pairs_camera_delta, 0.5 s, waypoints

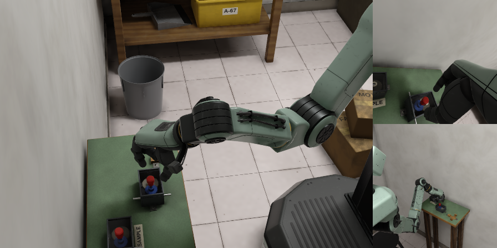R -77 104 1088, -7 68 73, -80 -48 37, 26, tips 19 25 149, 20 89 150, 8 52 87, -13 48 77. Base. Camera 932, 0 -72 -69

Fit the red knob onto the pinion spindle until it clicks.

position x=+65 y=-43 z=-28 rotation rx=+5.9 ry=-5.1 rz=+5.8 grip=+1 thumb thumb_x=+0 thumb_y=-1 thumb_z=+0 index index_x=+0 index_y=+0 index_z=+0 middle middle_x=+0 middle_y=+1 middle_z=+3 ring ring_x=+0 ring_y=+0 ring_z=+3 | base forward=+0 left=+0 turn_left=+0.0
